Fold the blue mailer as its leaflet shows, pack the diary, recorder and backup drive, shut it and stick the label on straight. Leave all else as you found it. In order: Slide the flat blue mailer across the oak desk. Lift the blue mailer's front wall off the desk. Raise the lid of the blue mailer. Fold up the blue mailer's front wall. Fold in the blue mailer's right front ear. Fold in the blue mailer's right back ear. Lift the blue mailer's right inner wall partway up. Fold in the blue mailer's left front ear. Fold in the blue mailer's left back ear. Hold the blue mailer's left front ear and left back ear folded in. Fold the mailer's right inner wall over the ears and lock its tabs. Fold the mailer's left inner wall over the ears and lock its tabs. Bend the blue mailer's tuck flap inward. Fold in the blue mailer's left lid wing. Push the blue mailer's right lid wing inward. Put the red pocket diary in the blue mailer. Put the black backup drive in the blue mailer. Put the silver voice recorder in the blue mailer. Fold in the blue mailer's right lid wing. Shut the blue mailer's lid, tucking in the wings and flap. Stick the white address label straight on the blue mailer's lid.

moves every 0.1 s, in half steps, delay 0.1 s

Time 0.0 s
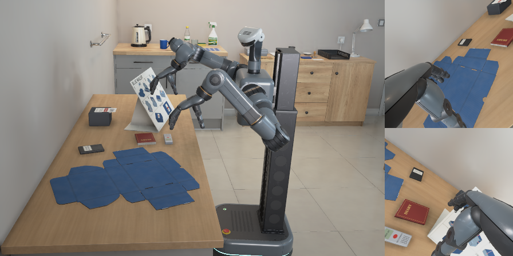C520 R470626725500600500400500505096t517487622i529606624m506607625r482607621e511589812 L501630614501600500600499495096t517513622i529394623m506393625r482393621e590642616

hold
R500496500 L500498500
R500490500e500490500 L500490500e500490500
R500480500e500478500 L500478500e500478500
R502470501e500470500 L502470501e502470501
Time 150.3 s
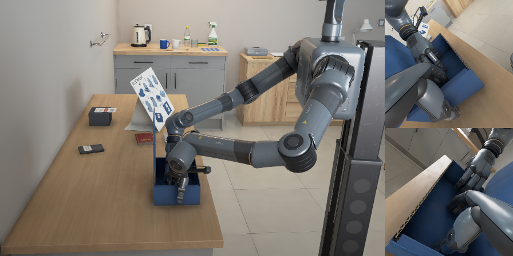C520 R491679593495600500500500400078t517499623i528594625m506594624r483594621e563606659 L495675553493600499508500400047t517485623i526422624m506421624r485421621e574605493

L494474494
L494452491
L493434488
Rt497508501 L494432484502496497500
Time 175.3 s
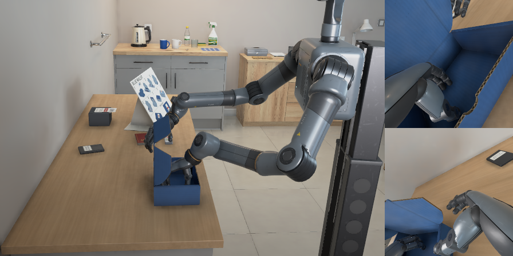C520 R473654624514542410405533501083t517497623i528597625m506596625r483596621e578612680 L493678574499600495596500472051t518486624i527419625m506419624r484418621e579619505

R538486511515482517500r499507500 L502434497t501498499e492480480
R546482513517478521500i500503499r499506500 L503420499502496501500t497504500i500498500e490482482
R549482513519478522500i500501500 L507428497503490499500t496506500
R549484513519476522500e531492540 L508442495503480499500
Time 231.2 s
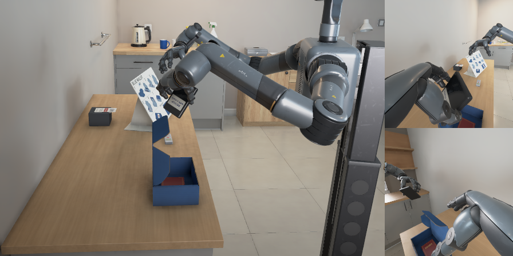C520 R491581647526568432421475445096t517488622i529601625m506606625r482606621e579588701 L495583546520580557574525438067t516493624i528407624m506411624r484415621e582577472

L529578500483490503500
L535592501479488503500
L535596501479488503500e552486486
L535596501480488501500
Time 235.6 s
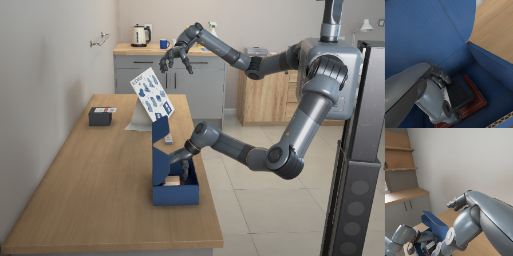C520 R491581647526568432421474445096t517488622i529601625m506606625r482606621e579588701 L489672582496600500600504508064t517492624i527413624m506412623r484414621e572621512

Li500503501
Lt500504500i500499500m500497502r500496500
L506526494t500510500i501492500m500490502r499490500
L506522494t500512500i501488500m500485502r499488500
Li501487499m500484502
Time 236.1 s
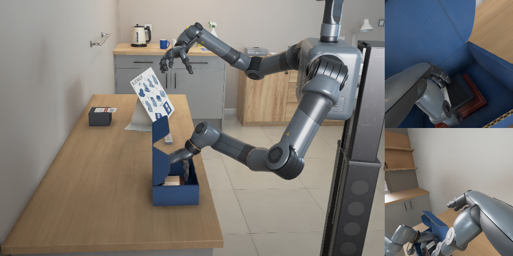C520 R492581647526568432421474445096t517488622i529601625m506606625r482606621e579588701 L490672582496600500600504508073t517499624i528408625m506410624r483407621e572621512

L500522493i501495499m500484501
Li500500499m500484501
Li500502500m500485500
Lm500488500
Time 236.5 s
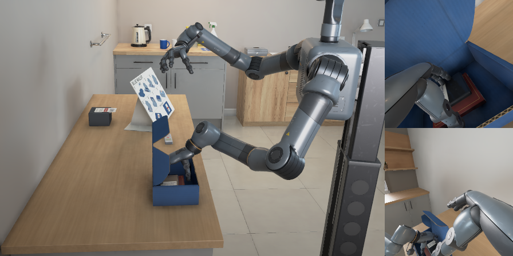C520 R492581647526568432421474445096t517488622i529601625m506606625r482606621e579588701 L490672582496600500600504508087t517505624i528401624m506402625r483402621e572621512

hold
hold
Li500504502m500507500
Li499505502m500510500
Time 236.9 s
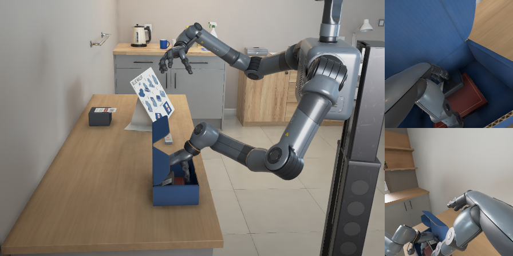C520 R491581647526568432421474445096t517488622i529601625m506606625r482606621e579588701 L490673581498600500600502508094t517505624i529398624m506391625r483401621e572621512

Li499506502m500511500
Lm500510500
Li499506501m500509500
Lm500509500
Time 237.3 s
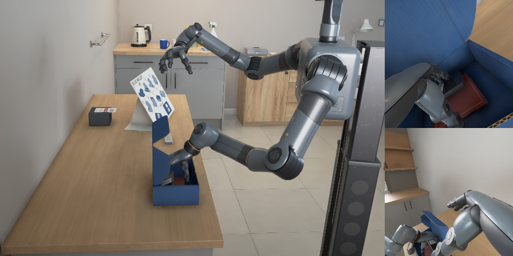C520 R491581647526568432421475445096t517488622i529601625m506606625r482606621e579588701 L489673581497600501600503508090t517505624i528400625m506397624r483401621e572621512

Li499506501m500509501
Lm500510501
hold
Li500504500m500510501
Lm500511501
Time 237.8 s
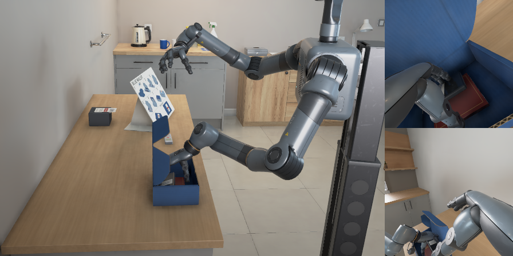C520 R491581647526568432421475445096t517488622i529601625m506606625r482606621e579588701 L489673581497600500600503508088t517505624i528402625m506399624r483401621e572621512

hold
hold
Li500502501m500509501
Li500501501m500505501
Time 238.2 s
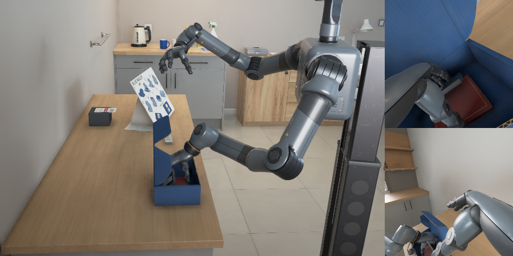C520 R491581647526568432421475445096t517488622i529601625m506606625r482606621e579588701 L489674581498600500600502508084t517505624i528404625m506405624r483401621e572621512

Lm500504501
Li500499500m500502501
Lm500501501
Li500498500
Li500498499m500501500
Lm500500499
Lm500499500
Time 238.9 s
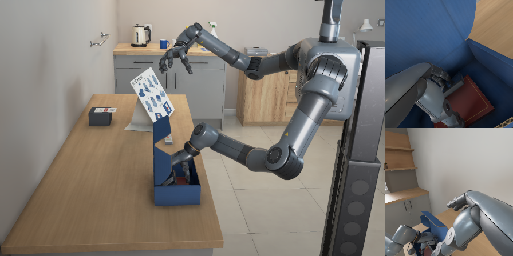C520 R491581647526568432421475445096t517488622i529601625m506606625r482606621e579588701 L490674581499600500600501508085t517505624i528403625m506405625r483401621e572621512

hold
Lm500499501
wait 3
Li500500501
Lm500500499
Lm500500499
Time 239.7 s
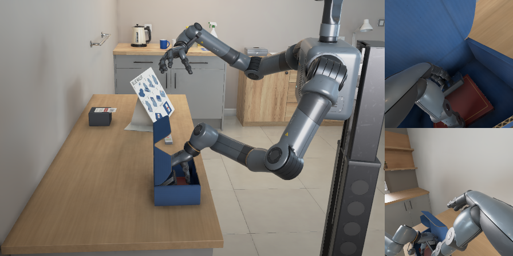C520 R491581647526568432421475445096t517488622i529601625m506606625r482606621e579588701 L490674581499600500600501508087t517505624i528401625m506402625r483401621e572621512

hold
Lm500500501
L501502498
Li500502500
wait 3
Li500502500
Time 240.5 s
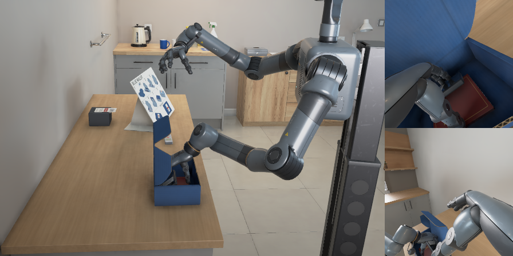C520 R491581647526568432421475445096t517488622i529601625m506606625r482606621e579588701 L490674581500600500600500508088t517505624i528401625m506401625r483401621e572621512

hold
Lm500501500
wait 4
Li500502501
Lm500501500
L501500498i500503501
L501496498
L503492499
L502488501
L502486501i500502500
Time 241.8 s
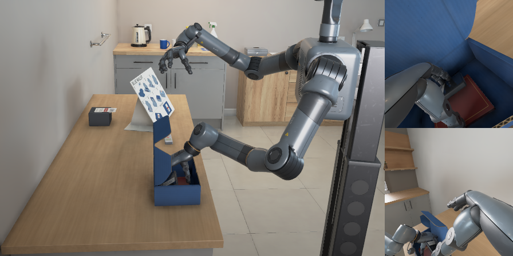C520 R491581647526568432421475445096t517488622i529601625m506606625r482606621e579588701 L490674581500600500600500508087t517505624i528402625m506401625r483401621e572621512

L502484501
L500482500i500499500
L500480500i500498500
L500480500
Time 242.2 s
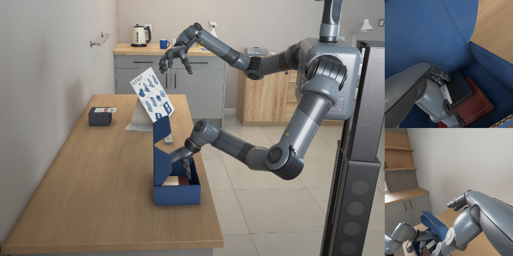C520 R491581647526568432421475445096t517488622i529601625m506606625r482606621e579588701 L491670581500600500600500508086t517505624i528404625m506402625r483401621e572621512

L500484500m500499500
hold
hold
L500500500
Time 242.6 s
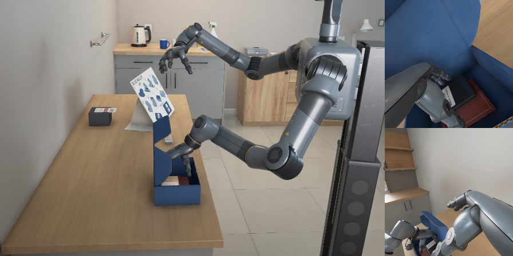C520 R491581647526568432421475445096t517488622i529601625m506606625r482606621e579588701 L491667581500600500600500508087t517505624i528402625m506402625r483401621e572620511

hold
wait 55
R499512509504502501500t500511502i500497500m500494500r501494500 L501486498
R497526519509506501500t500516502i499491500m500489500r501488500 L506470499e494492491
R494548534516512501500t500515501i499491499m500488500r501488500 L519452496500504500500
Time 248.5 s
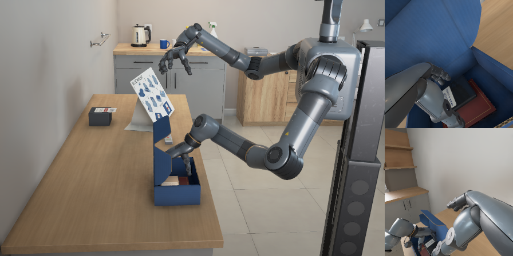C520 R490583648525570433420476445089t517494623i528597626m506602625r482602621e580588702 L491665581500600501600500508087t517505624i528402625m506401625r483401621e572620511

R493564548521516501500t500509500m500488500r501488500 L537440491500510500500
R492576557525518502500t500502499i500495499m500495500r500495500 L561444483498514499500
R491580558528518501500t500502500m500495500r500495500 L577456477500516500500
R489580560528518501500t500504500i500499500m500499500 L572466463504520501500e550474430
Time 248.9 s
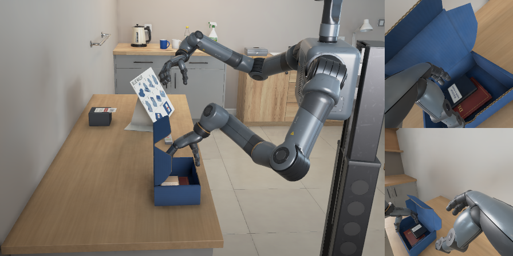C520 R488598659517580443414483451067t517506624i527588625m506590625r484589621e585590705 L501654578500600500600500501087t517505624i528402625m506401625r483401621e574618504

R489582560528518501500t500509500i500498500m500498500 L554470450507524500500
R488582559528520501500t500501500i500499500 L532468440513528499500
R489584557528520501500t500497500m500498500 L513464432517532499500
R489582557527518503500 L507462428517532499500
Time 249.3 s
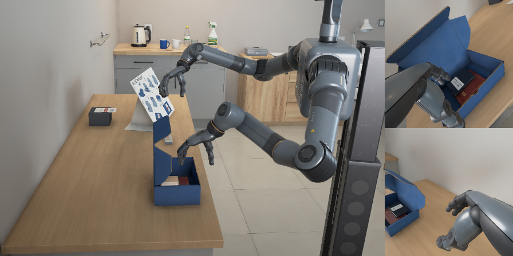C520 R486616673509590458408492461060t517510624i527586625m506588625r484587621e590591707 L511647567501600508598501482087t517505624i528402625m506401625r483401621e586610488

R488582559527518503500 L505462427517532499500
R488582559528520501500e512506503 L504462428519532500500
R488584559529520503500 L503458430519530500500
R488582559528518501500i500501500 L496450437520524499500
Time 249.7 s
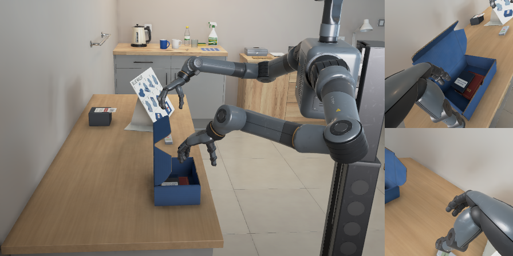C520 R483632684504596474404497472063t517507624i527586625m506587625r484587621e593593708 L512640554503598519592504462087t517505624i528402625m506401625r483401621e598588472

R488582554527518503500 L488438445523518498500e515414484
R489584550524518504500 L480424451524510496500e525480495
R490588541521514501500 L475414455525506495500e521524501
R492586526514510500500 L475408455526506493500e507534504
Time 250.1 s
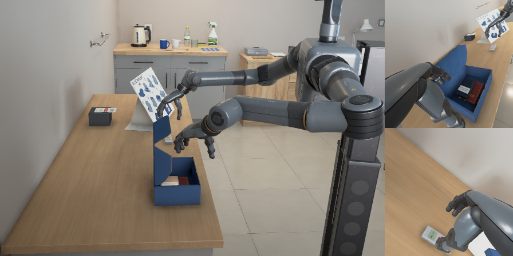C520 R481650697501600493401499484063t517507624i527587625m506587625r484587621e594597706 L509626542507594534586512450087t517505624i528402625m506401625r483401621e603571467

R496578514509506501500 L475406455529506493500e493536507
R497554505 L474406456529504493500e483530508
R500528500 L474406456527504491500e471522507
L475410457527506491500e465512506
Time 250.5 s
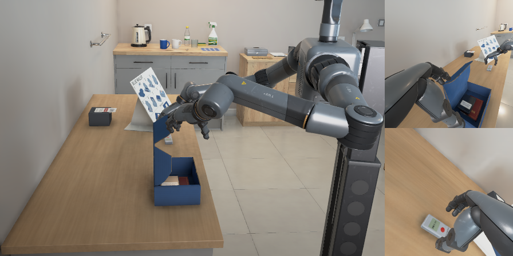C520 R480667702500600500401500489063t517507624i527587625m506587625r484587621e591601701 L503603532513583554585519450087t517505624i528402625m506401625r483401621e603578469

R500502500 L476412460529506493500e461504505
L478422464523504494500
L483440472518502495500
R500500500 L489464483511502498500
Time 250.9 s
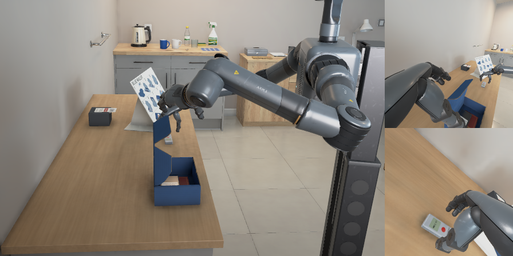C520 R480667702500600500401500489063t517507624i527587625m506587625r484587621e591602701 L498585524518571568584525451087t517505624i528402625m506401625r483401621e595579470

L495484492
L499496497501500498500
hold
hold
